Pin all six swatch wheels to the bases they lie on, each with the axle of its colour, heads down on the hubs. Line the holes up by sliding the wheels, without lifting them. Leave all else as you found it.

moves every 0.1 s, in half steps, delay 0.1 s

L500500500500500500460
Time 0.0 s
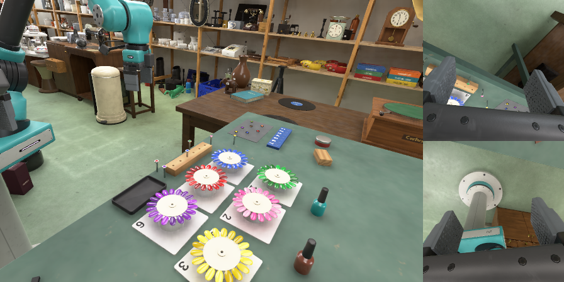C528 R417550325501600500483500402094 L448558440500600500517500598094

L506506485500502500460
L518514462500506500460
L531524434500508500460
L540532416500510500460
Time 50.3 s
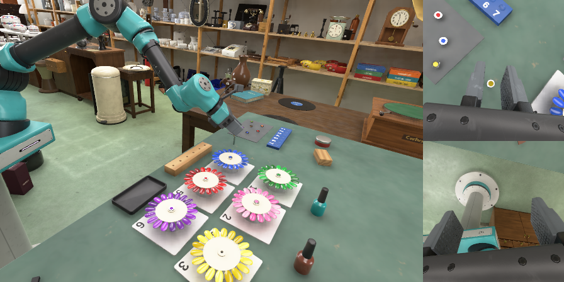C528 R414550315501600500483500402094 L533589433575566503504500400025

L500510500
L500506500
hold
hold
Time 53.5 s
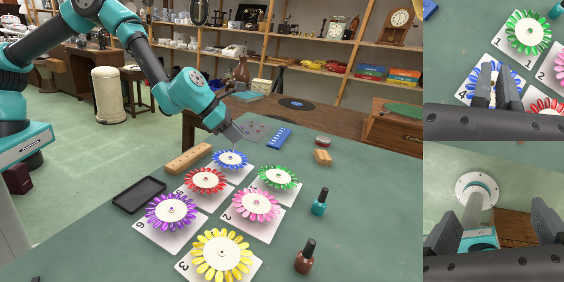C528 R414550315501600500483500402094 L527578394575566491488500401011

L482498383500514500500
L481500379500514500500
L481498381499514498500
L481500379499516498500
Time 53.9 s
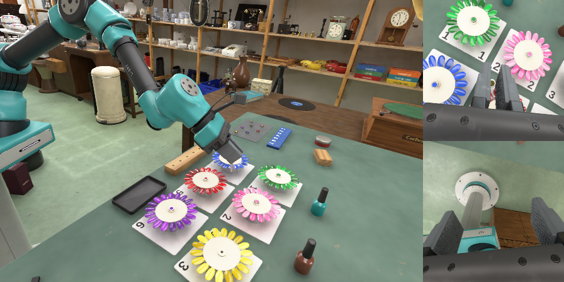C528 R414550315501600500483500402094 L523577367573566483477500403011

L481500381500516500500
L481500379500514500500
L482498386500514500500
L484498395500514500500
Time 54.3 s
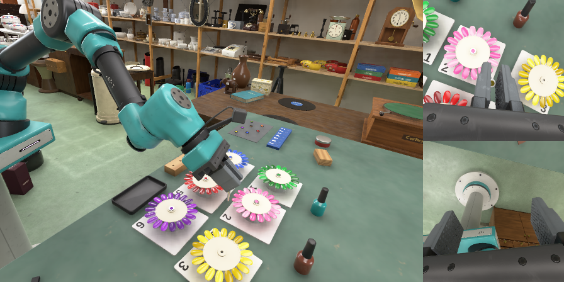C528 R414550315501600500483500402094 L519577341571566474466500406011

L485498406499512498500
L487504420502510499500
L489506436502508499500
L492508452
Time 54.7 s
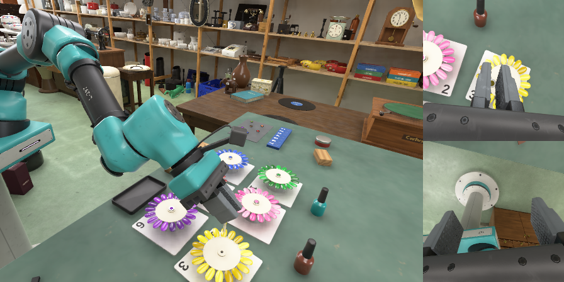C528 R414550315501600500483500402094 L516578321568566468457500410011

L496510467500504500500
L499508483
hold
hold
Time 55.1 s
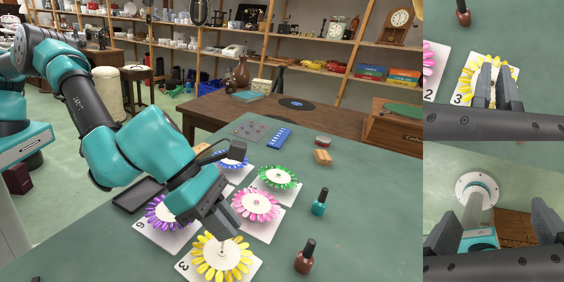C528 R414550315501600500483500402094 L515579315567566466455500411011

L500500500
hold
L499504498
L500508497
L502510499
L500506500
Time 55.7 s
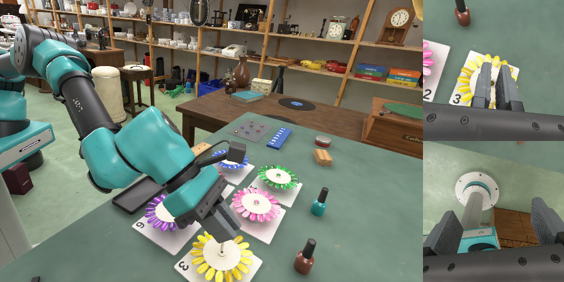C528 R414550315501600500483500402094 L515580315567566466455500411011

L500506500
L500506500
hold
hold
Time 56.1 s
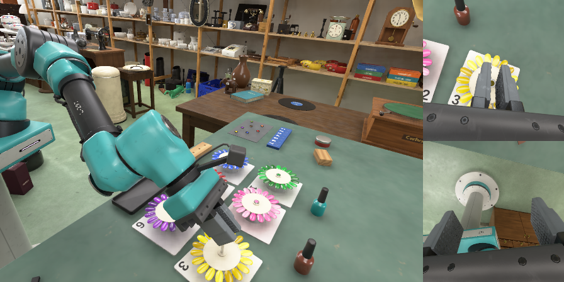C528 R414550315501600500483500402094 L515581315568566466455500411011

L500500500
L500496500
L499496498
hold
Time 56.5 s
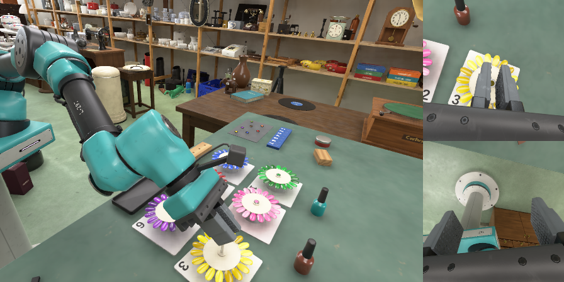C528 R414550315501600500483500402094 L515581315567566466455500411011

L499502498
hold
L500504500
L500506500
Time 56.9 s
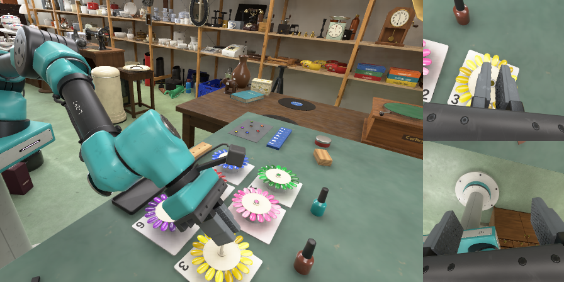C528 R414550315501600500483500402094 L515581315567566466455500411011

L500506500
hold
hold
L500502500
L500498500
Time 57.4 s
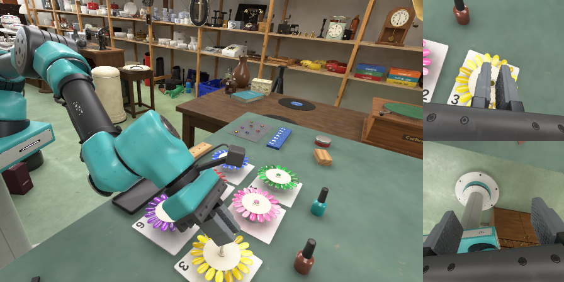C528 R414550315501600500483500402094 L515581315568566466455500411011

L503496503
L502496506
L502500506
L501504502
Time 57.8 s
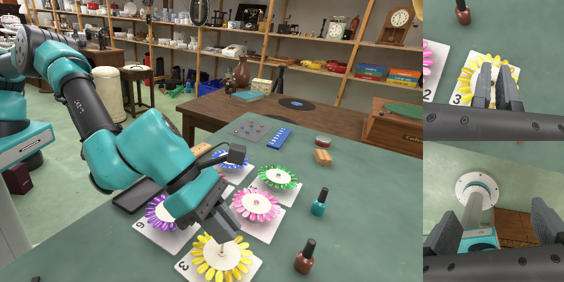C528 R414550315501600500483500402094 L515581315567566466455500411011

L500506500
L500506500
hold
hold
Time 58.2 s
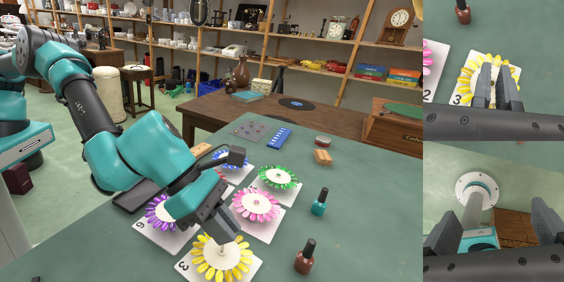C528 R414550315501600500483500402094 L516582316567566466455500411011

hold
L498500501
hold
hold
hold
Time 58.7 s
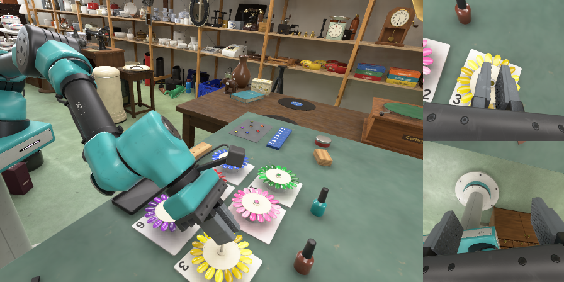C528 R414550315501600500483500402094 L515582316567566466455500411011

L500502500
L500504500
L500506500
L500506500
hold
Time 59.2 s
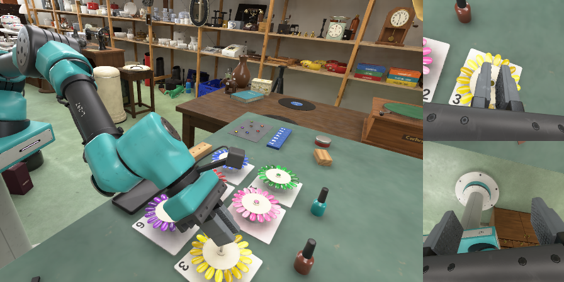C528 R414550315501600500483500402094 L515583316567566466455500411011

L500502500
hold
hold
L500510500
L500520500
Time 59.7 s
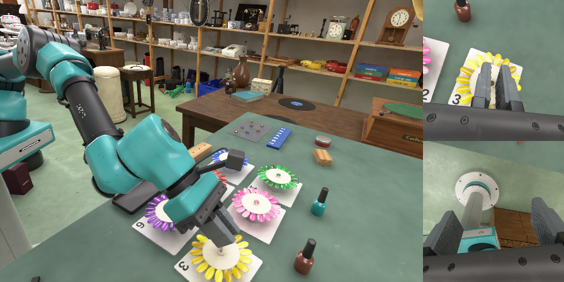C528 R414550315501600500483500402094 L515583316567566466455500411011

L500524500
L500520500
L500514500
L500508500
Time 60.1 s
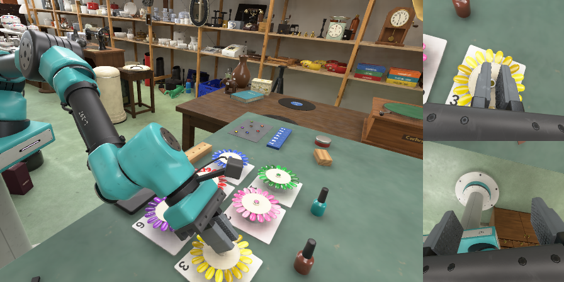C528 R414550315501600500483500402094 L515588316567566466455500411011

hold
L500502500500500500514
hold
hold
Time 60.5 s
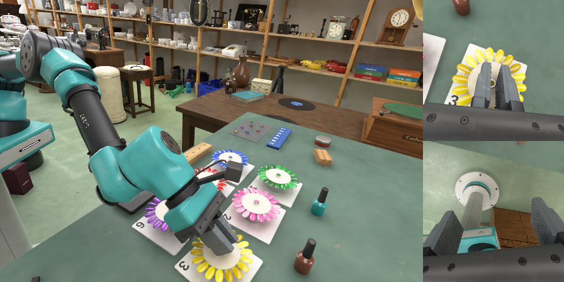C528 R414550315501600500483500402094 L515589316568566466455500411014

hold
hold
hold
L497474503
L491448508500500500540
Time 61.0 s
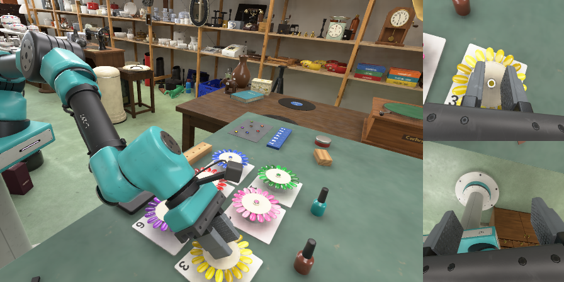C528 R414550315501600500483500402094 L515589316567566466455500411025

L474428519500500500540
L455422534500500500540
L438422548500500500535
L427432557
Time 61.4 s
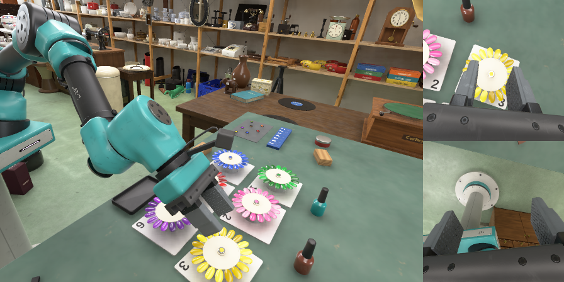C528 R414550315501600500483500402094 L510574320568565466455500411044

L427438557
L434444551
L448458540
L463472527
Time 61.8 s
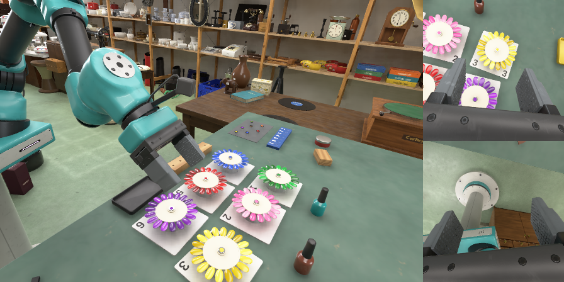C528 R414550315501600500483500402094 L494560331568565467455501410070

L481486515
L494494505
hold
hold
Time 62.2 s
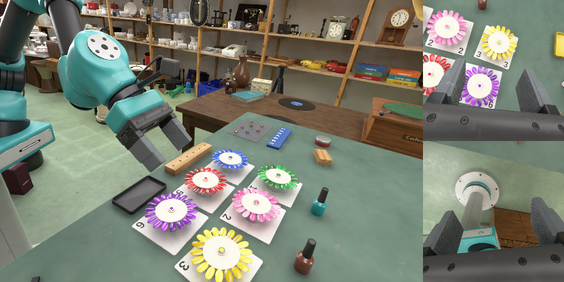C528 R414550315501600500483500402094 L489556335568566466455500411070

hold
hold
hold
hold
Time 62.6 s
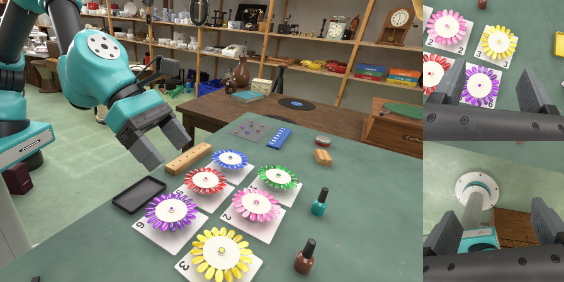C528 R414550315501600500483500402094 L489556335568566466455500411070

hold
hold
hold
hold
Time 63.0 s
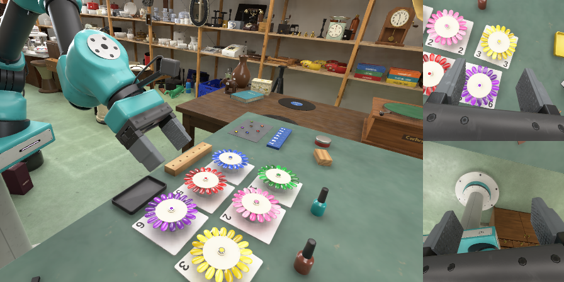C528 R414550315501600500483500402094 L489556335568566466455500411070

done
